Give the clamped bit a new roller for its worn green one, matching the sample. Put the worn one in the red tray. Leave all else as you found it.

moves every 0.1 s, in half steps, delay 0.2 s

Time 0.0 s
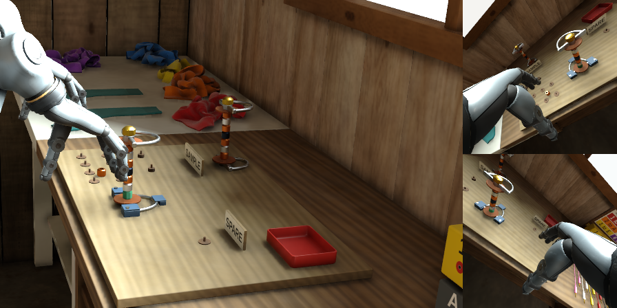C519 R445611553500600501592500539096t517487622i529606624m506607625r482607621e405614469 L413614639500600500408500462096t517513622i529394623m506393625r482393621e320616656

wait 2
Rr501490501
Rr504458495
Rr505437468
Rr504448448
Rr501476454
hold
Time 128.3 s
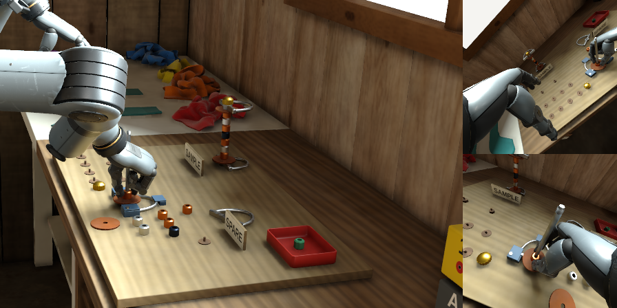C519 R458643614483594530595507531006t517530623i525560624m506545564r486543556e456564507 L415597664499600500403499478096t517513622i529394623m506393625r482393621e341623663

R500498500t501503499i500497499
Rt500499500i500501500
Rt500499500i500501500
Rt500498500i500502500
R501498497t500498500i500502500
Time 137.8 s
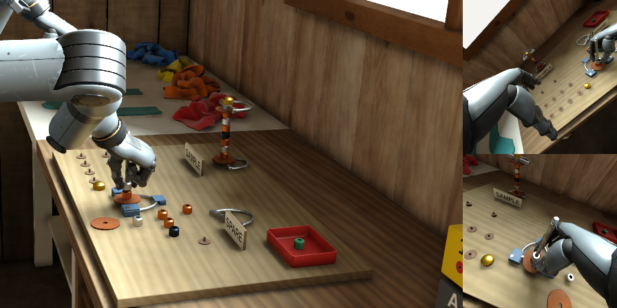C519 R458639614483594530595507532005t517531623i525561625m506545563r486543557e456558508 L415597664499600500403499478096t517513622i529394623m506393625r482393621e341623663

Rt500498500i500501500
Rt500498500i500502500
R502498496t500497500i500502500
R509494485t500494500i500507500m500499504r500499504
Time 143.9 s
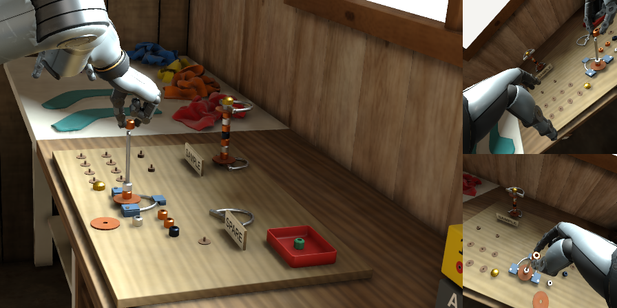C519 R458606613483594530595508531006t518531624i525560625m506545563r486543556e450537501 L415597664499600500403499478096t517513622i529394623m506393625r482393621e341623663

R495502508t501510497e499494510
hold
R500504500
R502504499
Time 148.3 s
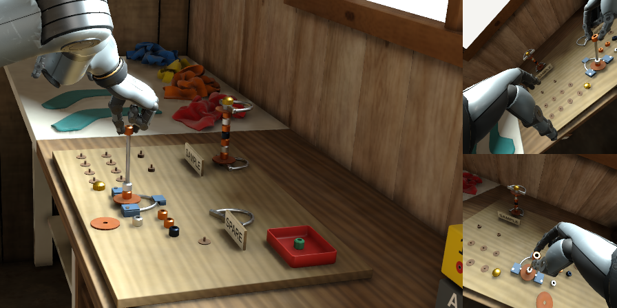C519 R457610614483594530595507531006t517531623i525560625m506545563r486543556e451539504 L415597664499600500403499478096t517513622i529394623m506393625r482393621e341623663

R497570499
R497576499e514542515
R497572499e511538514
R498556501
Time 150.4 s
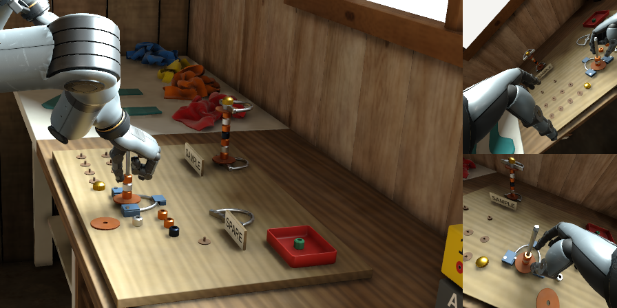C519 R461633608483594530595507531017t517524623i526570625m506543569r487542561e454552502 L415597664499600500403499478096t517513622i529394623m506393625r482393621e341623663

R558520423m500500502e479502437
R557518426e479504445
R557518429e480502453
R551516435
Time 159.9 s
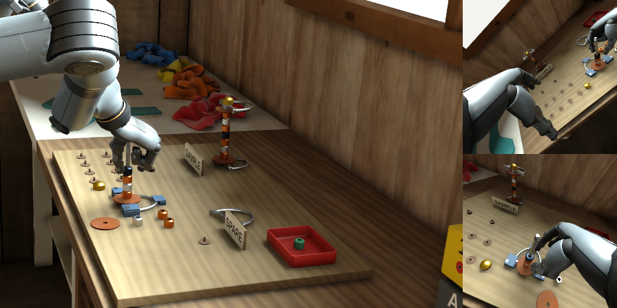C519 R461629610483594530595507532017t516524623i525569625m506544567r487541560e453547505 L415597664499600500403499478096t517513622i529394623m506393625r482393621e341623663

R563532432m500501504r500499504
R563534435
R557534440r500500501e490512461
R539532457r500500501
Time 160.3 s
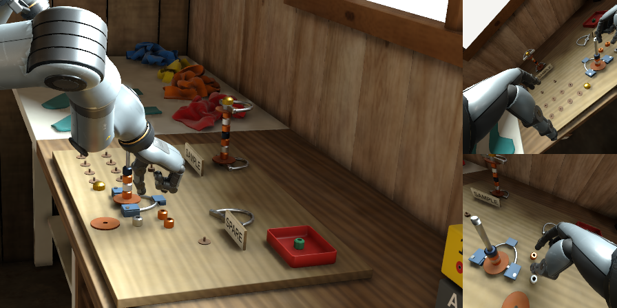C519 R474635595483594530594507532017t517523623i526570625m506544574r487540565e452549492 L415597664499600500403499478096t517513622i529394623m506393625r482393621e341623663

R519528478
R507518493
hold
hold
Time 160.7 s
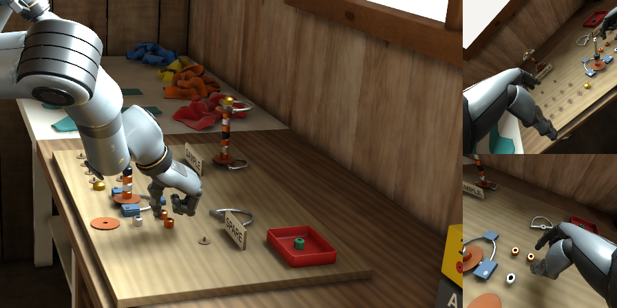C519 R482642587483594530594507532018t517523623i526570625m506544574r487540567e450552486 L415597664499600500403499478096t517513622i529394623m506393625r482393621e341623663

hold
hold
R498510508t500504500i500494499
R499522517
R498526515t500504500i500495500
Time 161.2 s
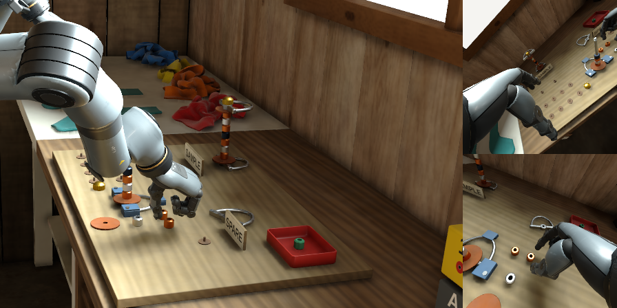C519 R482642588483594530595507532017t517523623i526570625m506544574r487540567e451553486 L415597664499600500403499478096t517513622i529394623m506393625r482393621e341623663

R498522508500502500500t500503500i500496500
R499514503t500503500i500496500
R500506500500500500500t500503500i500495500
Rt500504500i500496500
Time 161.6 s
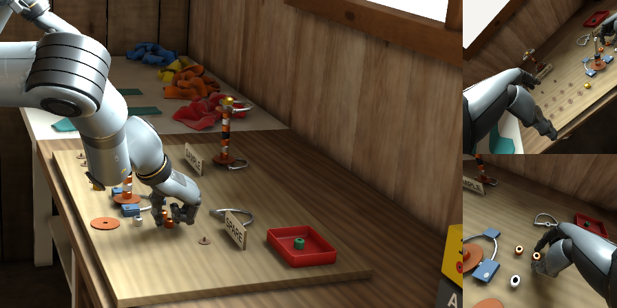C519 R481647591483594530595507531009t517528623i525563625m506544574r487540567e452557489 L415597664499600500403499478096t517513622i529394623m506393625r482393621e341623663

Rt500501500i500499500
Rt501504499i500496498m500500499r500500499
Rt501508498i500492497m500500497r500500497
Rt501510497i499491496
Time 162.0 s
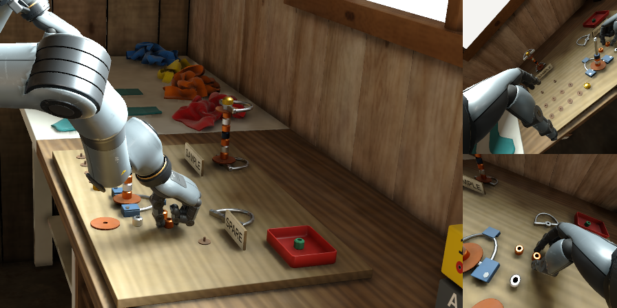C519 R481647591483594530595507531007t517529624i525561625m506544574r487540567e452557490 L415597664499600500403499478096t517513622i529394623m506393625r482393621e341623663

Ri499491497m500500497r500500497
R500496500m500500497r500500497
R500490500m500500497r500500497
R498474501m500500497r500500497
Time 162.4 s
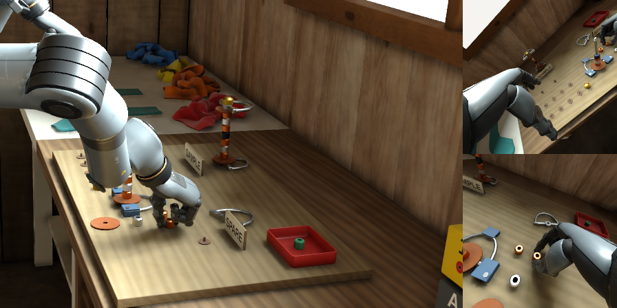C519 R481647590483594530595508531005t516531623i525560624m506544571r487540564e452557490 L415597664499600500403499478096t517513622i529394623m506393625r482393621e341623663

R493456504e493468497
R482434516i499490497m500500497r500501497e492452505
R468420527e489446509
R459412533e488446510
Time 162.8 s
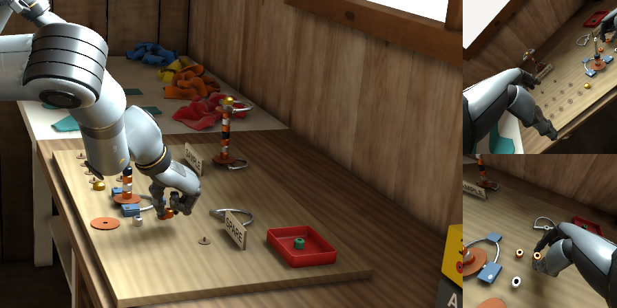C519 R480640591483594530595507531005t516531623i525560624m506544568r487540560e452554489 L415597664499600500403499478096t517513622i529394623m506393625r482393621e341623663

R454410536m500500497r500501499e487448513
R455410538e486448516
R455412538e487450520
R456422539t503509498m500501500r500501499e487456525
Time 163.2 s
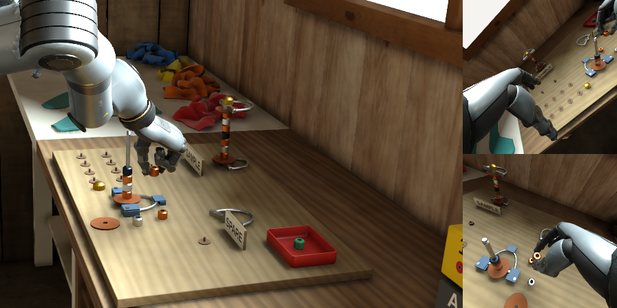C519 R471622598483594530595507531005t516531623i525560625m506544564r487542557e449542491 L415597664499600500403499478096t517513622i529394623m506393625r482393621e341623663

R459438540e490464530
R468466539e498478534
R477486535
R487498520
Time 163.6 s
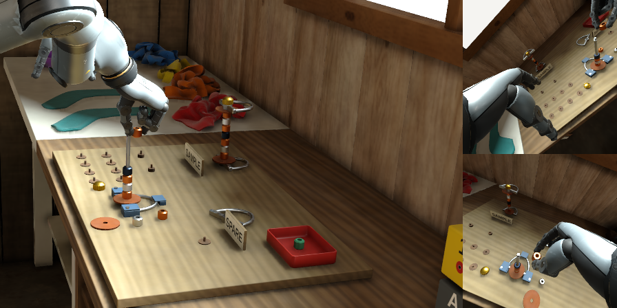C519 R462606607483594530595507531006t517530623i525560625m506545564r486543557e446533496 L415597664499600500403499478096t517513622i529394623m506393625r482393621e341623663

hold
R502500499
hold
hold
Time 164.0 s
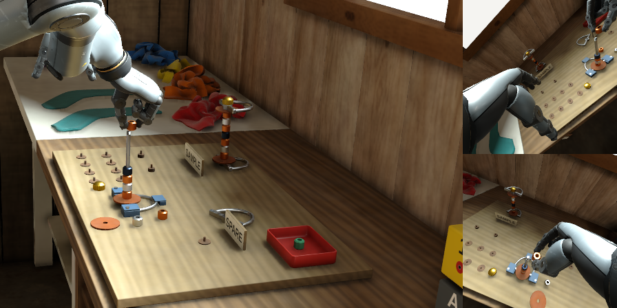C519 R459606610483594529595508531006t517530623i525560625m506545564r486543556e447532501 L415597664499600500403499478096t517513622i529394623m506393625r482393621e341623663

hold
hold
R498500501
R496500505
R495500508
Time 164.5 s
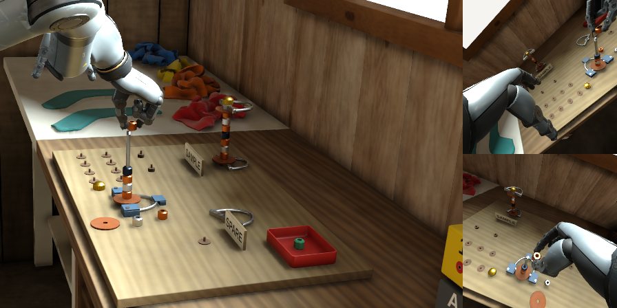C519 R460606610483594529595508531006t517530623i525560625m506545564r486543556e447532501 L415597664499600500403499478096t517513622i529394623m506393625r482393621e341623663

R494500509
R494500509
R494500509
R494500509
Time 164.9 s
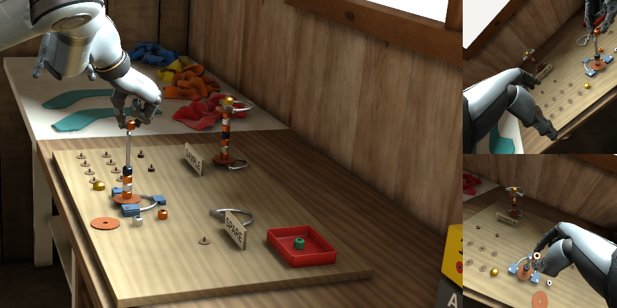C519 R459606612483594529595508531006t517530623i525560625m506545564r486543556e447532502 L415597664499600500403499478096t517513622i529394623m506393625r482393621e341623663

R494500509
R495502508
hold
R501502502
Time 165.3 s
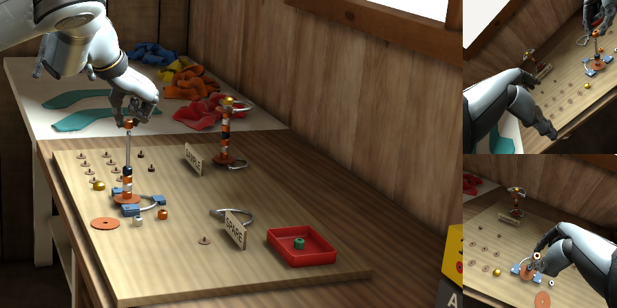C519 R457606614483594529595508531006t517530623i525560625m506545564r486543556e448532504 L415597664499600500403499478096t517513622i529394623m506393625r482393621e341623663

R503502501
R502504499
R500504500
hold
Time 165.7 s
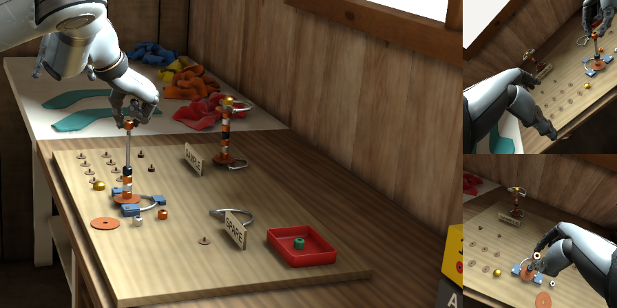C519 R457607614483594529595508531006t517530623i525560625m506545564r486543556e448532505 L415597664499600500403499478096t517513622i529394623m506393625r482393621e341623663

R500502500
R500504500
R500506500
R500506500
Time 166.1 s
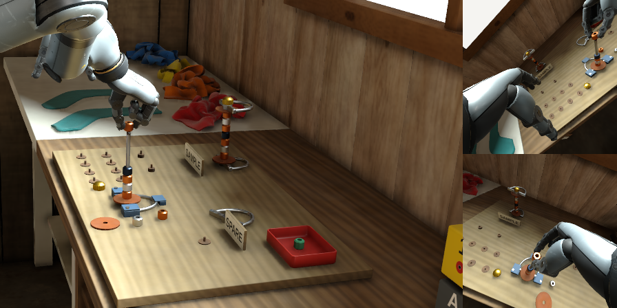C519 R457608614483594529595508531006t517530623i525560625m506545564r486543556e448533505 L415597664499600500403499478096t517513622i529394623m506393625r482393621e341623663

R500506500
R499508498
R499510498
R500508500
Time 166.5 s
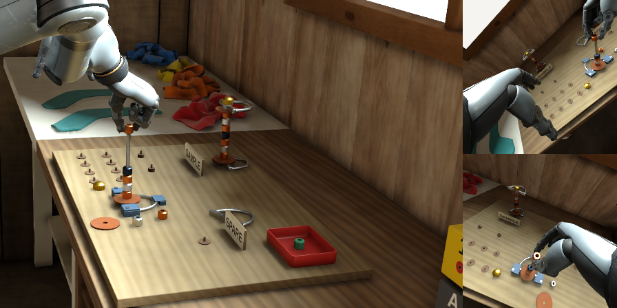C519 R458609615483594530595508531006t517530623i525560625m506545564r486543556e448533505 L415597664499600500403499478096t517513622i529394623m506393625r482393621e341623663

R500498500
hold
hold
hold
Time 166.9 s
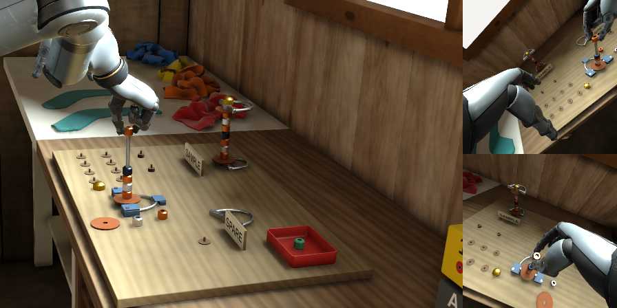C519 R458610614483594530595508531006t517530623i525560625m506545564r486543556e449534505 L415597664499600500403499478096t517513622i529394623m506393625r482393621e341623663

hold
hold
R500500500
R500502500
hold
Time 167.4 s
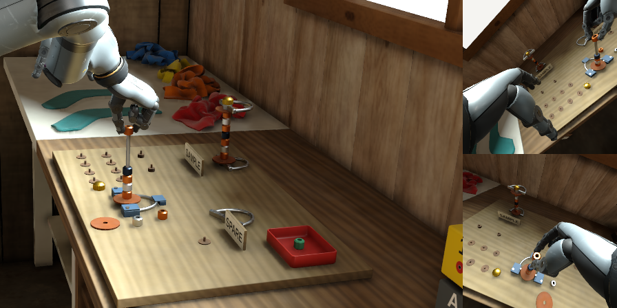C519 R457609614483594529595508531006t517530623i525560625m506545564r486543556e449534505 L415597664499600500403499478096t517513622i529394623m506393625r482393621e341623663

R500504500
R500504500
R500504500
hold
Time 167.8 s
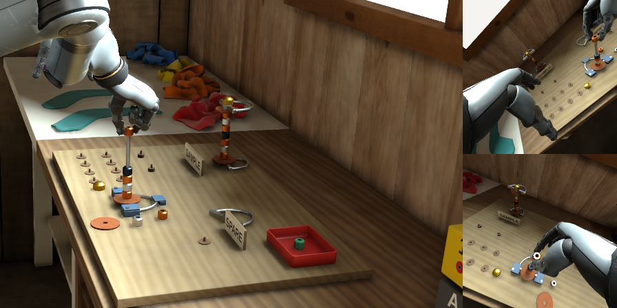C519 R458610615483594529595508531006t517530623i525560625m506545564r486543556e449534506 L415597664499600500403499478096t517513622i529394623m506393625r482393621e341623663

R499500498
hold
R500502500
R500516500
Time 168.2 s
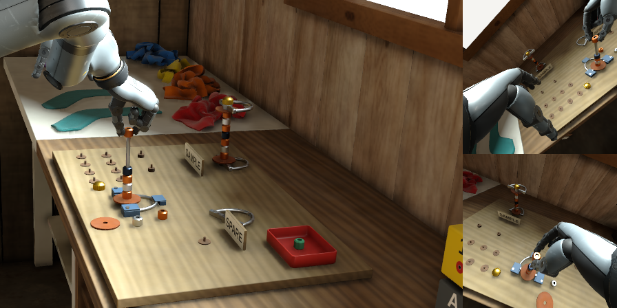C519 R458611614483594529595508531006t517530623i525560625m506545564r486543556e449535506 L415597664499600500403499478096t517513622i529394623m506393625r482393621e341623663

R499532498
R499552498
R498566501e515536516
R498558501e513532513
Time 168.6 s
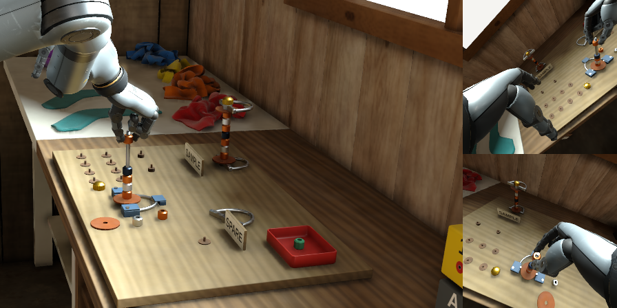C519 R458615614483594529595508531006t517530623i525560625m506545564r486543556e450537506 L415597664499600500403499478096t517513622i529394623m506393625r482393621e341623663

R499538498e508522509
R499518498
hold
hold
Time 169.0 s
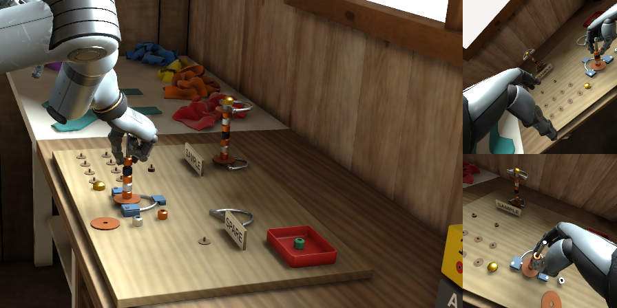C519 R458626614483594529595508531006t517530623i525560625m506545564r486543556e453543509 L415597664499600500403499478096t517513622i529394623m506393625r482393621e341623663

hold
R500498500t502507499i499493498
R500496500t501502499i500498499
Rt500499500i500501500
Rt500499500i500501500
Rt500498500i500501500
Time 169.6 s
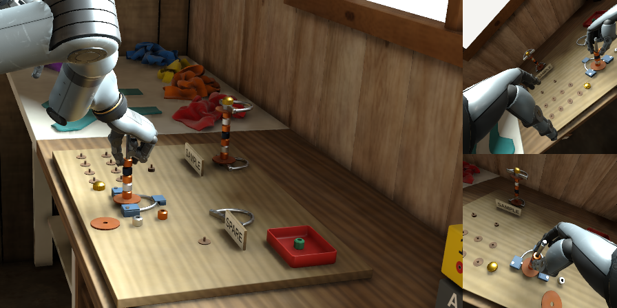C519 R458626614483594529595508531007t517530623i525560625m506545564r486543556e453543509 L415597664499600500403499478096t517513622i529394623m506393625r482393621e341623663

R501498497t500497500i500502500
R506494487t500494500i501507500m500499502r500499502
R513494473t500496500m500499505r500499505
R521506451t500497500m500500506r500498506
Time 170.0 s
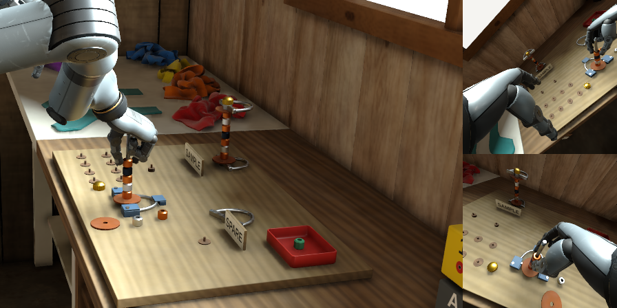C519 R458626614483594529595508531010t517528623i525563625m506545564r486543556e453543509 L415597664499600500403499478096t517513622i529394623m506393625r482393621e341623663

R524524433i500502500m500500506r500498506
R522540427m500500506r500499505e493518436
R520548426m500499505r500500504e491522440
R518548432e490526447
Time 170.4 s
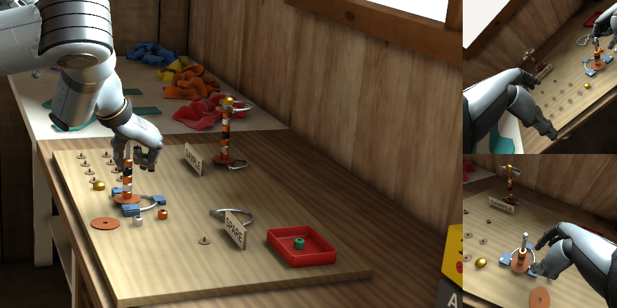C519 R461626607483594529595507531017t516524623i526569625m506545569r487541562e452545499 L415597664499600500403499478096t517513622i529394623m506393625r482393621e341623663

R515546441
R510540460
R505530478
R502516492
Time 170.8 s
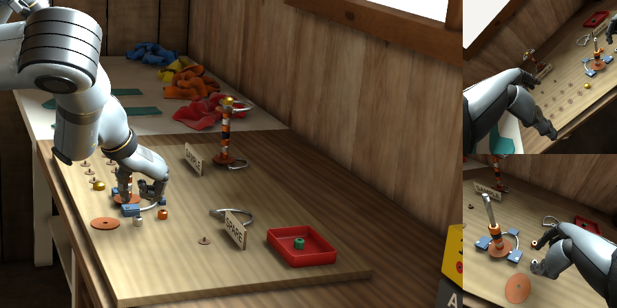C519 R466638590483594530595507531017t516523623i526569625m506544575r487540566e450550487 L415597664499600500403499478096t517513622i529394623m506393625r482393621e341623663

R500506500
hold
hold
hold
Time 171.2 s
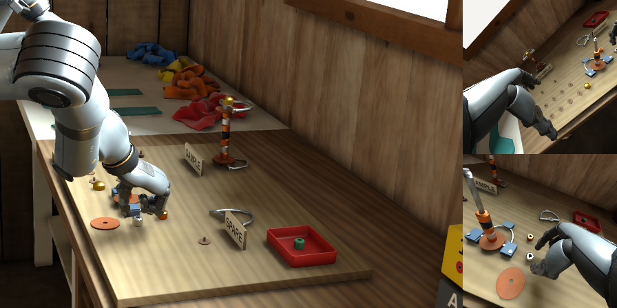C519 R467642587483594529595508531017t516523623i526569625m506544575r487540567e450553485 L415597664499600500403499478096t517513622i529394623m506393625r482393621e341623663

R497510511t500504500i499495500
R496520519
R496526517t500504500i499495500
R496522509t500504500i499495500
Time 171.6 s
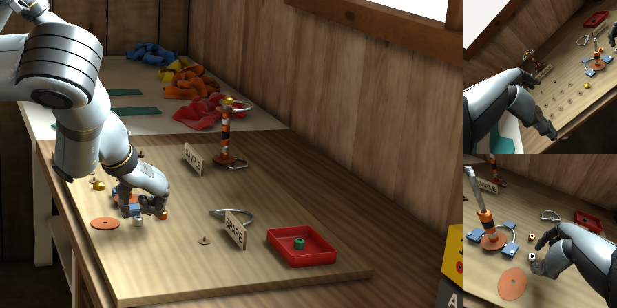C519 R466643589483594529595508531014t517525623i525567625m506544575r487540567e450553486 L415597664499600500403499478096t517513622i529394623m506393625r482393621e341623663

R499514503i499495500
R500506500t500503500i499494500
Rt500499500
Rt501503499i500496498
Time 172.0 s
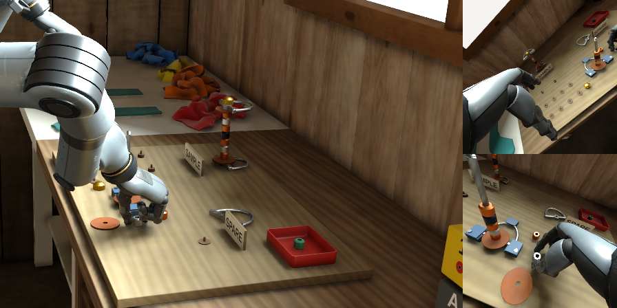C519 R466647591483594529595508531007t517529623i525561625m506544575r487540567e452557489 L415597664499600500403499478096t517513622i529394623m506393625r482393621e341623663

Rt501508498i499493497m500500497r500500498
Rt501512497i499492496r500500497
Rm500500497
Rt502510498i499491497m500500497r500500497
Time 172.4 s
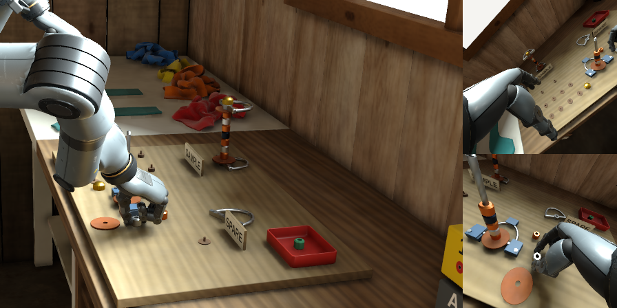C519 R466648591483594529595508531007t517529623i525559625m506544574r487540566e452557489 L415597664499600500403499478096t517513622i529394623m506393625r482393621e341623663

R500496500m500500497r500500497
R500492500m500500497
R501478502m500500497r500500497e497480502
R499460506e494468499
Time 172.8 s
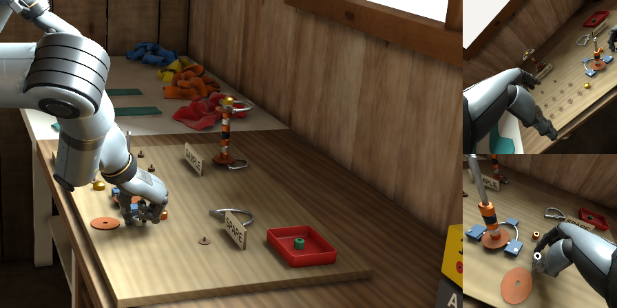C519 R466647591483594529595508531005t516530623i525560625m506544569r487541562e452557489 L415597664499600500403499478096t517513622i529394623m506393625r482393621e341623663

R497436514m500500497r500501497e491456501
R494420525e490444506
R494410532e488442515
R493408538m500501498r500501498e487444517
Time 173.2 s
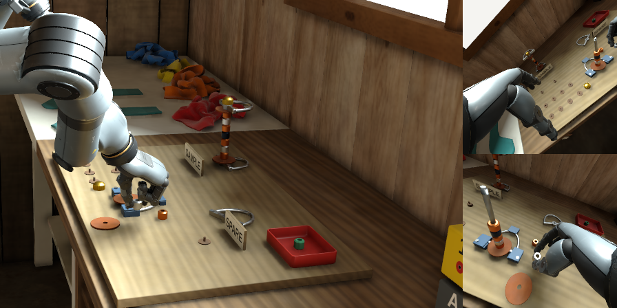C519 R466637592483594530595507531005t516530623i525560625m506544566r487541558e451551489 L415597664499600500403499478096t517513622i529394623m506393625r482393621e341623663

R493406538e486444518
R491410539e485448521
R488422541e488456526
R484438543e491466531
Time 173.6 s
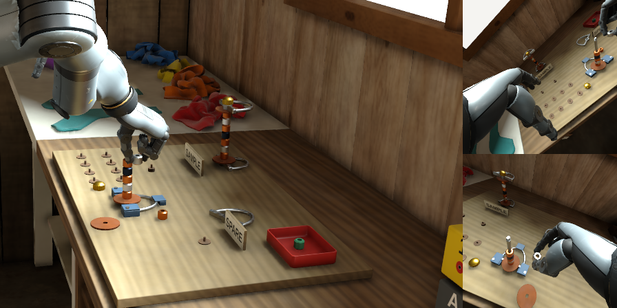C519 R464617600483594530595508531006t516530623i525560625m506545564r486542556e448539492 L415597664499600500403499478096t517513622i529394623m506393625r482393621e341623663

R484466538e497478533
R484488531
R490498518
hold
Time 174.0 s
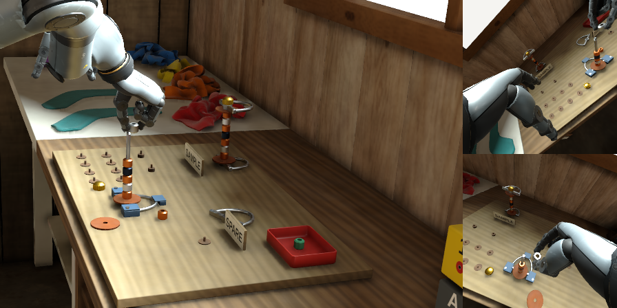C519 R460606609483594529595508531006t516530623i525560625m506545564r486542556e446531498 L415597664499600500403499478096t517513622i529394623m506393625r482393621e341623663

hold
hold
hold
hold
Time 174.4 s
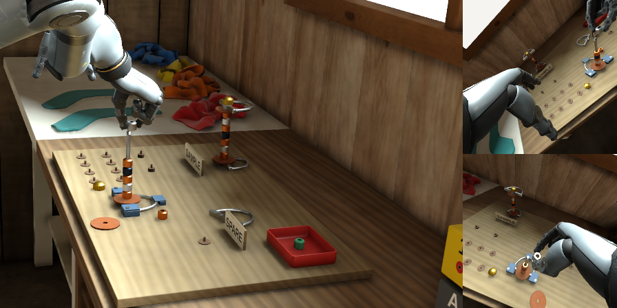C519 R459606610483594529595508531006t516530623i525560625m506545564r486542556e447531501 L415597664499600500403499478096t517513622i529394623m506393625r482393621e341623663

hold
R498500501
R496500505
R496500509
R495502510
R494502509
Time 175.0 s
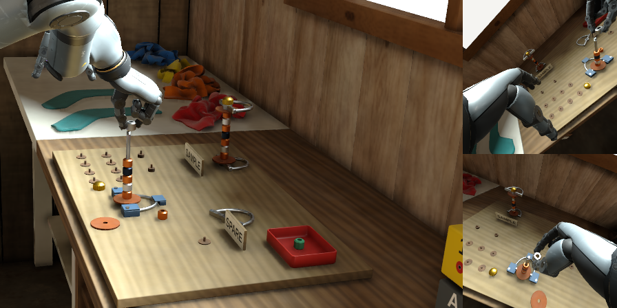C519 R459606611483594530595508531006t516530623i525560625m506545564r486542556e447531501 L415597664499600500403499478096t517513622i529394623m506393625r482393621e341623663

R494500509
R494500509
R494500509
R497502507t504509498r500501500
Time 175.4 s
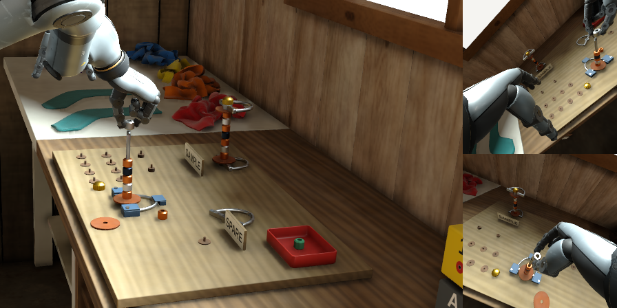C519 R458606613483594529595508531006t516530623i525560625m506545564r486542556e447531504 L415597664499600500403499478096t517513622i529394623m506393625r482393621e341623663

hold
R501504502
hold
R500504500
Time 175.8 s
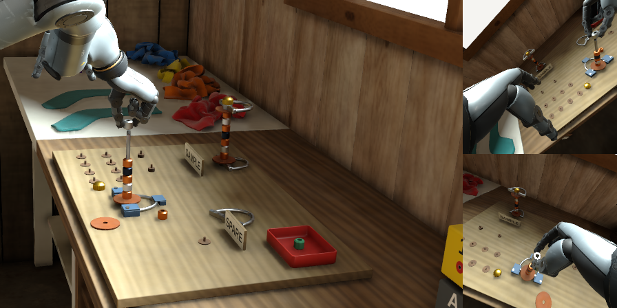C519 R457606615483594529595508531006t517530623i525560625m506545564r486543556e447531505 L415597664499600500403499478096t517513622i529394623m506393625r482393621e341623663

hold
R502504499
hold
R500504500t501510498
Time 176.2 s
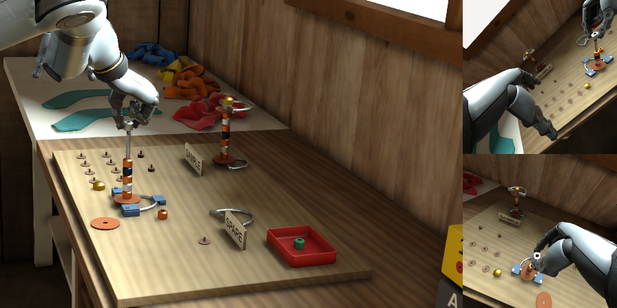C519 R457607615483594530595508531006t517530623i525560625m506545564r486543556e448532505 L415597664499600500403499478096t517513622i529394623m506393625r482393621e341623663

R498504501
R500506500
R500506500
R499508498
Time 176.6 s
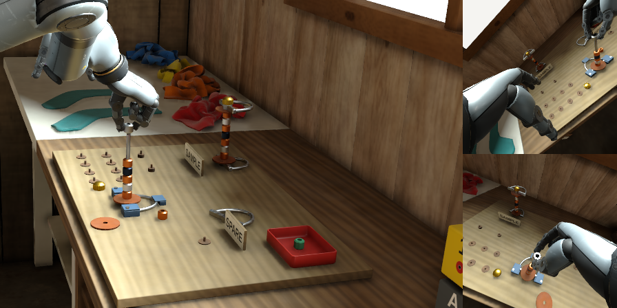C519 R457608615483594530595508531006t516530623i525560625m506545564r486543556e448532506 L415597664499600500403499478096t517513622i529394623m506393625r482393621e341623663

R499508498
R500508500
hold
hold
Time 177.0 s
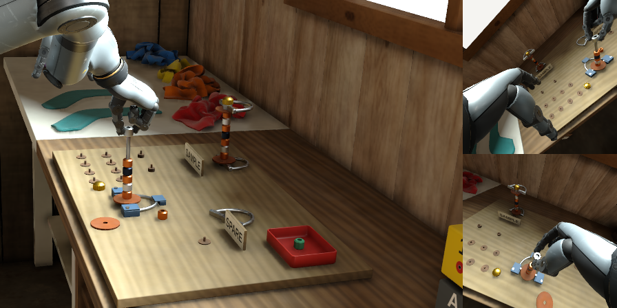C519 R457610615483594529595508531006t516530624i525560625m506545564r486543556e448533506 L415597664499600500403499478096t517513622i529394623m506393625r482393621e341623663

hold
R499510498
R499524498e504508507
R500540500e507516512
